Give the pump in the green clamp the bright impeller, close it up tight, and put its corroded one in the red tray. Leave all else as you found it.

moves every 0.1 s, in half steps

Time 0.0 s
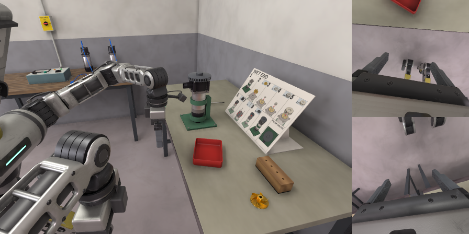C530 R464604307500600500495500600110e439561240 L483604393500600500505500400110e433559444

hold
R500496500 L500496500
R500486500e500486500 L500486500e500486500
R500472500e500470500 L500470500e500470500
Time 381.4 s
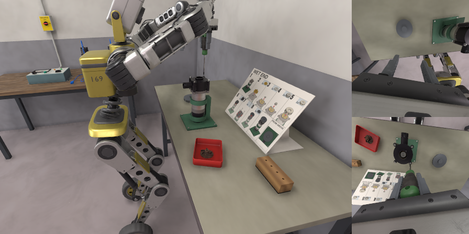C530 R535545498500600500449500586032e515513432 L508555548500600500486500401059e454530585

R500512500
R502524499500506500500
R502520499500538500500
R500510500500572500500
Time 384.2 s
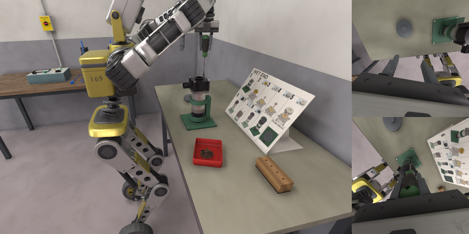C530 R535547497500600501599500488032e511506431 L508555548500600500486500401059e454530585

R500510500498516501500
R500510500498510501500
R500510500498508501500
R500510500498510501500
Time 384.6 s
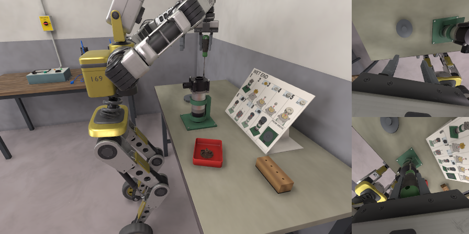C530 R535547497500600501598500481032e511506431 L508555548500600500486500401059e454530585

R500510500498510501500
R500510500498508501500
R500510500498508501500
R500510500498510501500
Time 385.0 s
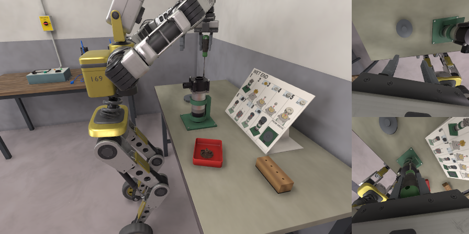C530 R535547497500600501597500476032e511506430 L508555548500600500486500401059e454530585

R500510500498510501500
R500510500498508501500
R500510500498508501500
R500510500498510501500
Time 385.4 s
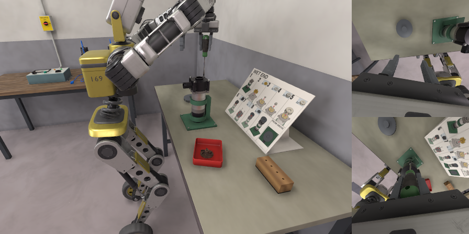C530 R535547497500600501596500472032e511506430 L508555548500600500486500401059e454530585

R500510500498514501500
R500510500498518501500
R500510500498516501500
R501500502500498500500
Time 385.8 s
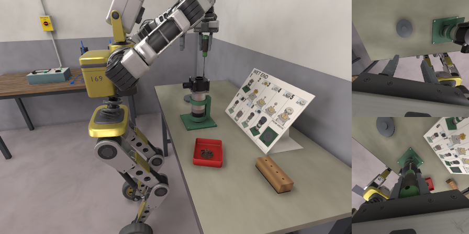C530 R535547497500600501594500466032e511505431 L508555548500600500486500401059e454530585

hold
hold
hold
hold
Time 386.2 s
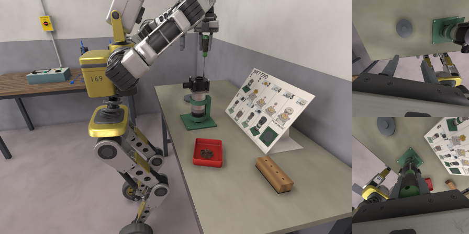C530 R535547497500600500595500469032e511506431 L508555548500600500486500401059e454530585

R500500500502496499500
R500498500502488499500
R503492501
R501482502500496500500
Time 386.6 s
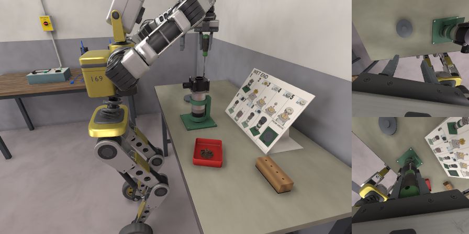C530 R536546497500600501597500474032e511506430 L508555548500600500486500401059e454530585

R498472501499494498500
R494468499499488498500
R486478497500468500500
R478490495500446500500
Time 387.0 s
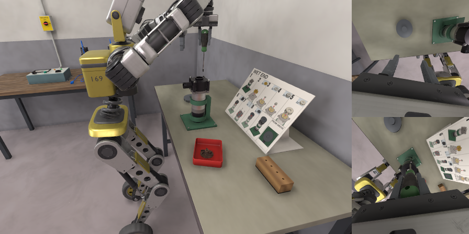C530 R533541497501600501600499492032e509504431 L508555548500600500486500401059e454530585

R471498495498424501500
R465498494498408501500
R461498492500400500500
R461498492500400500500
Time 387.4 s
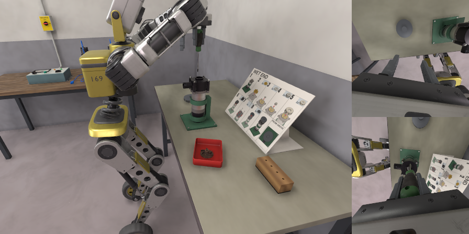C530 R526541496501600501581499558032e511505428 L508555548500600500486500401059e454530585

R461498492498402501500e506502487
R462498493498406501500e505502490
R469498496500422500500e506506491
R479500497500444500500e507506496
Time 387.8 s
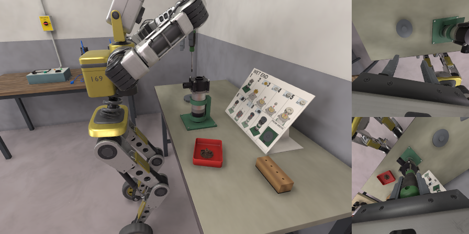C530 R518540494501600501530499595032e513505425 L508555548500600500486500401059e454530585

R491500497498472501500e503504498
R496500498499492503500e500502500
hold
hold
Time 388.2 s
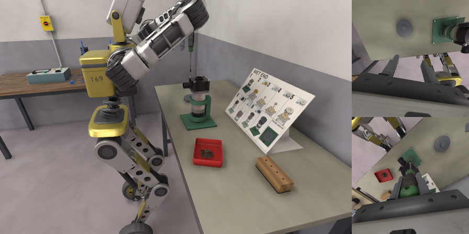C530 R517540494500600500523500597032e513506425 L508555548500600500486500401059e454530585

R502518499
R502538499499500498500
R502538499
R500524500500508500500
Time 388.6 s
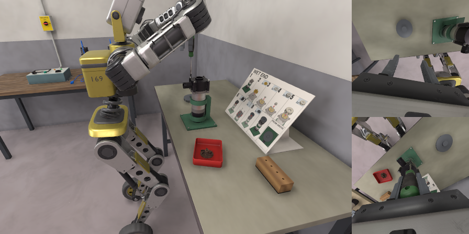C530 R518547494500600500523500597032e515508424 L508555548500600500486500401059e454530585

R501512502502544499500
R501510502502584499500
R501510502500602500500
R501510502500604500500e485478495
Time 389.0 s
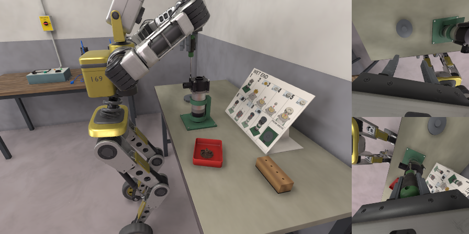C530 R518547494500600500575500566032e514506423 L508555548500600500486500401059e454530585

R501510502500606500500e483474496
R501510502502606499500
R501510502500606500500
R501510502500606500500
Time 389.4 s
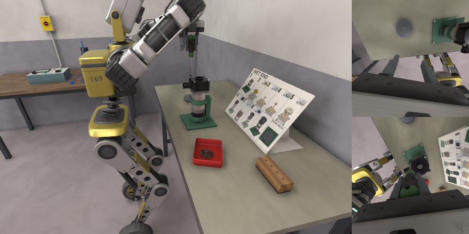C530 R518547494500600500600500493032e510501423 L508555548500600500486500401059e454530585

R501510502499606498500
R501510502499606498500e475476502
R501510502499606498500e471474502
R501510502499606498500e472474504
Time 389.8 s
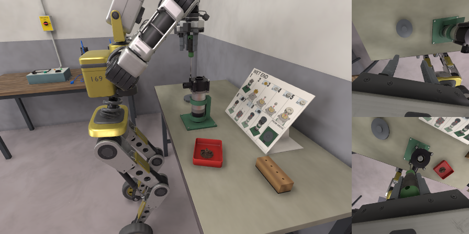C530 R518547494500600500565500424032e505495423 L508555548500600500486500401059e454530585

R501510502499606498500e472476504
R503510501499606498500e471478507
R501510502499606498500e469480508
R501510502499606498500e468480509
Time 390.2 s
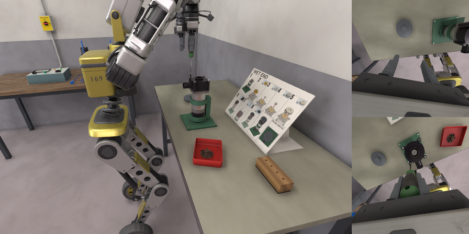C530 R518547494500600500491500400032e499490424 L508555548500600500486500401059e454530585

R501510502499606498500e466480510
R501510502499606498500e465482513
R501510502499606498500e477488508
R501508502499600498500e491496504
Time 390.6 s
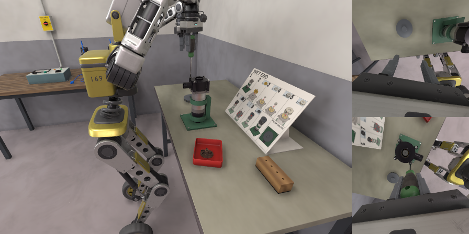C530 R518547494500600500423500437032e492487427 L508555548500600500486500401059e454530585

R503498501500562500500e502502496
R502486499500514500500
R500484500502456499500
R498492501502410499500
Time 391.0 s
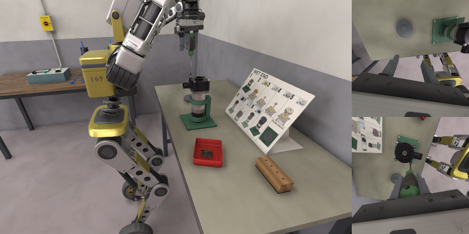C530 R518545494500600501427501431032e494488426 L508555548500600500486500401059e454530585

R500500500499390498500
R503500501500388500500
R500500500500388500500
R500500500500388500500
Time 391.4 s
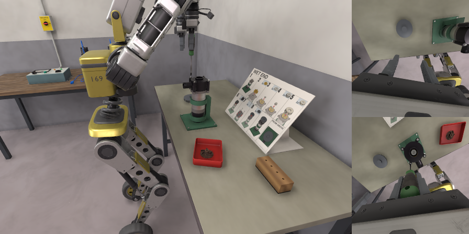C530 R518545494500600500504500400032e502493423 L508555548500600500486500401059e454530585

R500500500500386500500e521516499
R500498500500386500500
R500498500500386500500
R500500500500386500500
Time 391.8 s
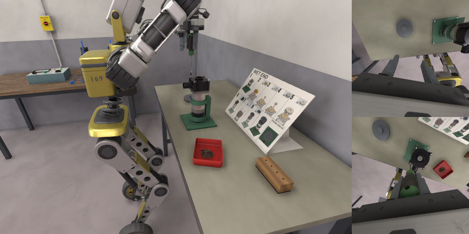C530 R518544494500600501579500438032e507497423 L508555548500600500486500401059e454530585

R500500500500388500500e520522501
R498500501500388500500
R498500501500386500500
R500500500500386500500
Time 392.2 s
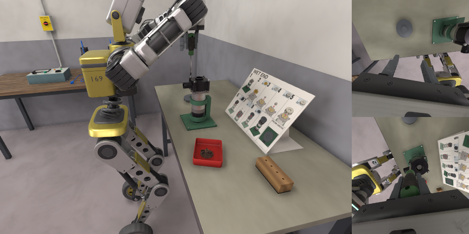C530 R518545494500600501598500519032e512503423 L508555548500600500486500401059e454530585

R500500500499386498500
R500500500499386498500e512518507
R500500500498386501500
R500500500498388501500e508514505
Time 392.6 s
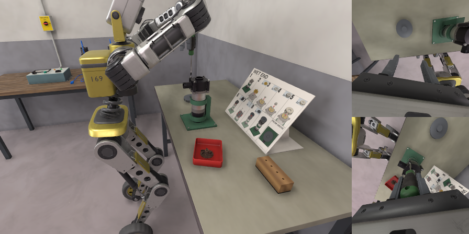C530 R518545494500600500549500587032e515508424 L508555548500600500486500401059e454530585

R500500500500386500500e503504501
R498500501500386500500e501502502
R500500500500386500500e503504501
R500500500500394500500e497496499
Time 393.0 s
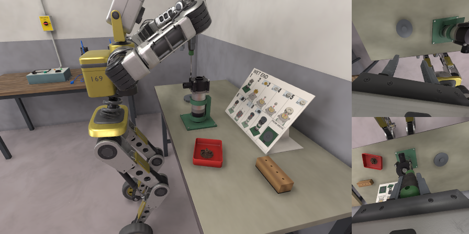C530 R518545494500600501466500594032e516509424 L508555548500600500486500401059e454530585

R500498500500434500500
hold
R500500500
hold
R500502500500500500500
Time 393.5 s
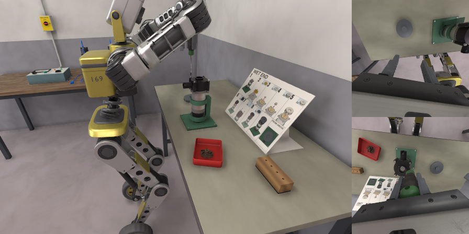C530 R518545494500600500449500586032e515508424 L508555548500600500486500401059e454530585

R499514498
R498524497500506500500
R499518498500548500500
R500510500500592500500e490480495
